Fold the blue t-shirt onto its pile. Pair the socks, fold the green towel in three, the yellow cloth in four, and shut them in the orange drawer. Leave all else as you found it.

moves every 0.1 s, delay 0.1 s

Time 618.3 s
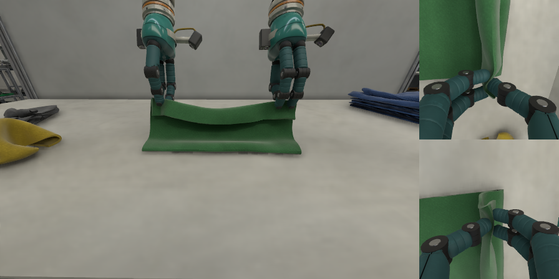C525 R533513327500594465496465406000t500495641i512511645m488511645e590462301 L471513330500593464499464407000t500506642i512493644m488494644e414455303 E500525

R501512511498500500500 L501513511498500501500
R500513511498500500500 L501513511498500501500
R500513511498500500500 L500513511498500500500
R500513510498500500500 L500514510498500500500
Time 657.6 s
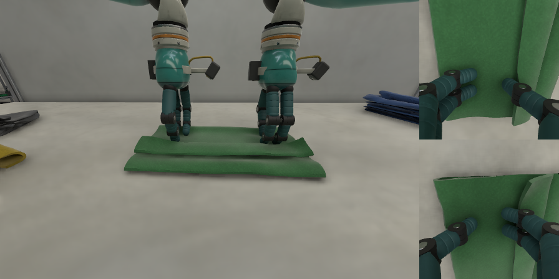C525 R526528322500600494497494400031t500476645i512524646m488524646e595470298 L479528324499600494497494400032t500525644i512476646m488476646e411460303 E500525

R500502497t500490501i500508500m500508501 Lt500501501
R500502497 L499501498i500499500m500499500
R500502498 L500501498t500502500i500499500m500499501
R500502498t500500501i500499500m500499500 L500501497t500503500i500499500
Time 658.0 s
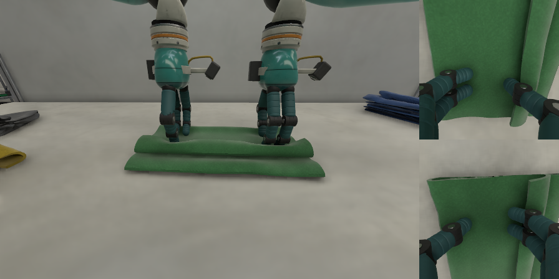C525 R526528321500600494496494400044t500469645i512531646m488531647e595470298 L479528323499600494497494400037t500527645i512472646m488472646e410460302 E500525

R500502497t500501500i500499500 L500501497t500506500i500496500m500497501
R500502497 L500501497t500506500m500496500
R500502497499500500500t500498500i500502500m500503500 L500501497t500505500i500495500m500495500
R500502497t500496500i500503500m500504500 L500501497t500503500i500494500m500495500
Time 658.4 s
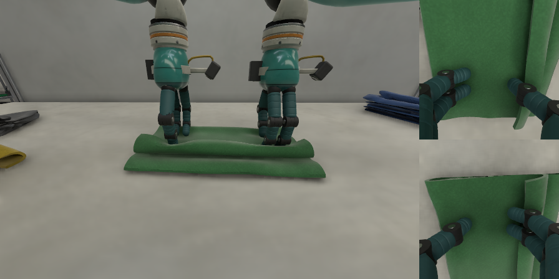C525 R526528320500600494496494400043t500470645i512530646m488529646e595470298 L479528322499600494497494400046t500532645i512469646m488469646e410460302 E500525

R501502496t500495500i500504500m500505500 L500501497t500504500i500493500m500493500
R501502496t500493501i500506501m500507501 L500501497i500493500
R500501497t500493501i500506501m500508501 L500501498t500505500i500492500m500493500
R500502497t500491500i500508500m500509500 L500501498i500493501m500493501
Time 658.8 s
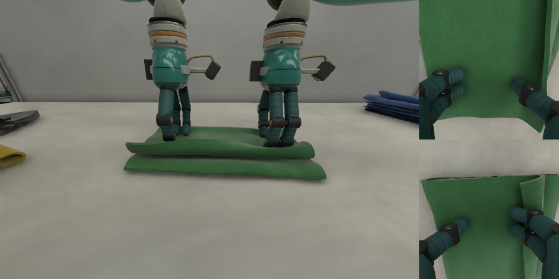C525 R526528319500600493496493400052t500465645i512534646m488534647e596470298 L479528321499600494497494400056t500536645i512463646m488463646e410460302 E500525

R500502497t500492500i500507500m500508500 L500501498t500505500i500492501m500492501
Rt500490500i500509500m500509499 L499501498
R500501498t500490500i500509500m500509499 L499501498t500505500i500492500m500493500
R500502498t500490501i500508500m500508500 L500501498499500500500m500494500
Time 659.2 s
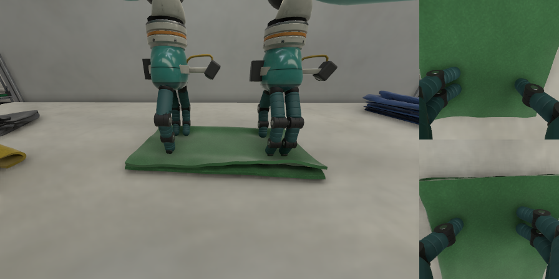C525 R526528317500600493497493400070t500457645i512544647m488544646e596470298 L479527319499600494497494400069t500542645i512456647m488456647e409460302 E500525

R501502498t500489500i500508500m500506500 L500501498t500505500i500493499m500493499
R501502498m500501501 L500501497i500495500m500495500
R501502498t500490499i500506499m500502500 L500501497t500505500i500494500m500494500
R500501498i500501500 L500501498
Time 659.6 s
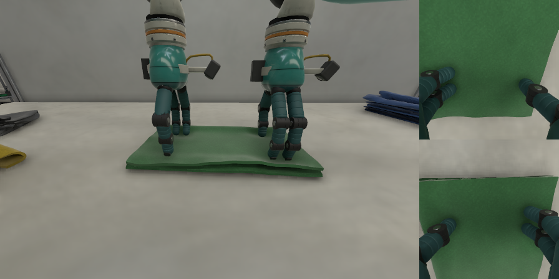C525 R526528316500600493497493400084t500448645i512551647m488548647e596470298 L479527318499600494497494400081t500547645i512449647m488449646e409460302 E500525

R500502498t500492500i500501500m500504500 L500501498t500505500i500495500m500495500
R500502498i500499500m500504500 L500501498t500503500
R501501497t500494500i500501500m500505500 L500501498t500504500i500495499m500495499
R501501498t500496500m500505500 L500501498t500503500
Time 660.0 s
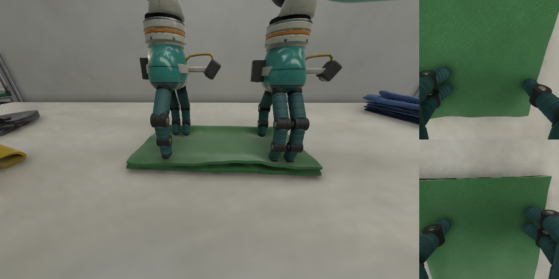C525 R526528315500600494497494400091t500443645i512552646m488551647e596470298 L479527317499600494497494400088t500551645i512446647m488446646e409460302 E500525

R500502498t500495500i500504500m500505500 L500501498t500505500i500495500m500495500
R500502498t500497500i500503500m500502500 L500501497i500497500
R500501497t500496500i500505500m500503500 L500501497t500505500i500496500m500495500
R500501497 L500501498m500497500
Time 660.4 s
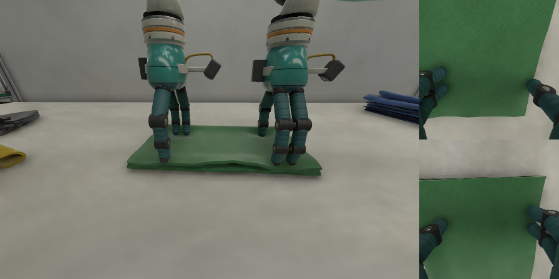C525 R526528314500600494496494400099t500439645i512555647m488556647e597470297 L479527316499600494497494400098t500556645i512441646m488441646e408459302 E500525

R500502498t500497500i500504500m500504500 L500501498t500505500i500496500m500496500
R500502498i500503500 L500501498t500503500
R500502497 L500501498
Rt500501500 Li500500501m500500501
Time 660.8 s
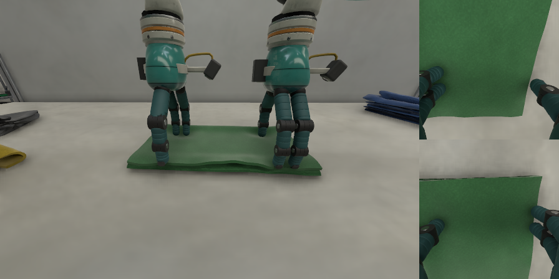C525 R525528313500600494496494400107t500435645i512559647m488559647e597470297 L479527315499600494497494400107t500561645i512437646m488437646e408459302 E500525

Rt500503500 L500501499i500501501
Rt500504501 Li500502501m500502501
Rt500505501 Li500503500
R501500500t500505501 L500500500m500503500
R501495499499501500500t500505501 L499496500i500504500m500504500
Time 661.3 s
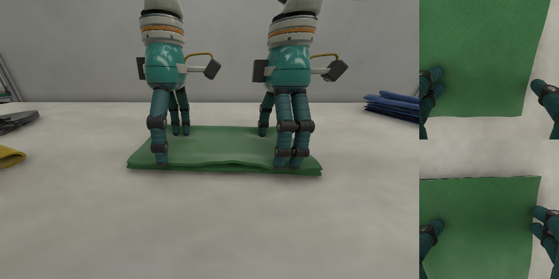C525 R525528313500600494496494400107t500436645i512559647m488559647e597470297 L479527314499600494497494400107t500561645i512437646m488437647e408459301 E500525

R501490499500502500500t500505501 L499490499500500499500m500504500
R501488499500503500500t500504501 L499488499
R501489499500504500500t500501501 L500490499t500498500i500502500m500502500
R501492499500509500500t500503500i500497500m500497500 L500493499500500500500t500497501i500504501m500503501
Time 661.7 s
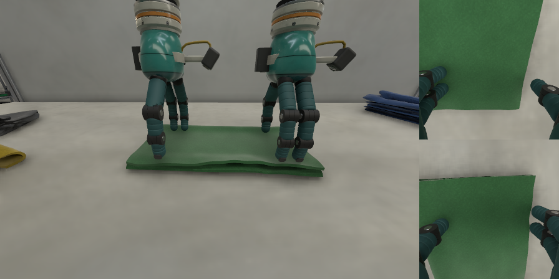C525 R526524312500600494493494400101t500441646i512559647m488559647e598468297 L479523314500600494497494400103t500561645i512441646m488441647e407458301 E500525

R501494499501515500500t500501500 L499494499501500500500t500498500i500502500m500502500
R501495499501518499500t500505501i500495501m500495501 L499495499t500497501i500504501m500504501
R502495498501518499500t500501500i500498500m500498500 L499496498501500500500t500490501i500509501m500508501
R502495498501518500500t500502500i500497500m500497500 L499496498501500500500t500499500i500501500m500501500
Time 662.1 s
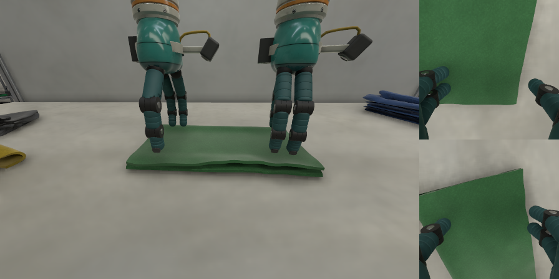C525 R527521311499600495468496405094t500444646i512555647m488555647e599466296 L478521313500600495497495400093t500556646i512446647m488446648e406456300 E500525

R502496498501518500500t500509500i500492500m500492500 L499496498501500500500t500493500i500506500m500506500
R502496497500518500500t500500499i500499500m500499500 L498496498501500500500t500502499i500498499m500499499
R502496497500518500500t500507500i500493500m500494500 L498497498501500500500t500498500i500503500m500502500
R502497497501518500500t500498500i500501500m500501500e502494498 L499497497501500500500t500490500i500509500m500508500
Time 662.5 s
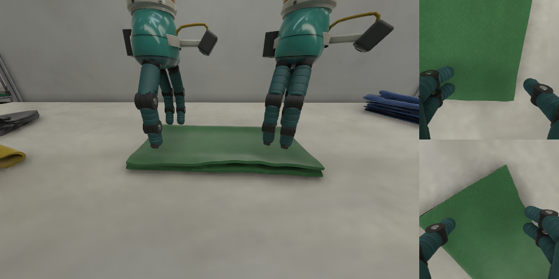C525 R527519310498600496446496416086t500448646i512551647m488551647e600466295 L478519312500600497497497400088t500553646i512448647m488448647e405455300 E500525

R502497497501518500500t500501500i500497500m500497500 L499497497501500500500t500498500i500502500m500501500
R502497497501518500500t500499500i500501500m500501500 L498497497501500500500t500494500i500505500m500505500
R502498497501518500500t500499500 L498497497501500500500t500505499i500498499m500499499
R502497497501518499500t500504500i500497500m500498500 L498497498501500500500t500502499i500498499m500499499
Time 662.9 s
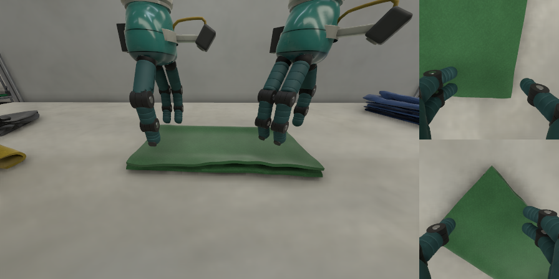C525 R528518309498600498425497434084t500449646i512549647m488550647e601464294 L477518311500600499497499400077t500547646i512454647m488453647e404454299 E500525

R502497497501518499500t500503500i500498500 L498498497501500500500i500499500m500499500
R501498497501518500500t500507500i500496500m500496500 L498499497t500499500
R501498497501518500500t500501500i500498500m500498500 L499499497501500500500
R501498496500518500500t500503500i500496500m500497500 L499498497t500495500i500504500m500504500
